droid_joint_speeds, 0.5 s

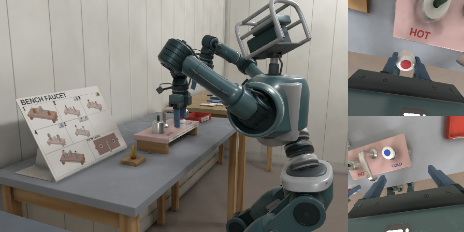R joints 119 51 -82 112 -74 104 -114, 406 -205 249, 26 -1 -96, -4 -100 0, 110. L joints 131 29 -115 114 -58 75 -109, 372 90 129, 0 0 -100, -2 -100 0, 43. Torso joints 254. Base. Camera -166 1305 434, 41 -89 -20, -91 -42 0

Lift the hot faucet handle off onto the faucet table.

[0.00, 0.00, 0.00, 0.00, 0.00, 0.00, 0.00, 0.00, -0.26, -0.04, -0.24, 0.24, -0.42, -0.39, 0.26, 0.70, 0.000, 0.000, 0.000, 0.000]
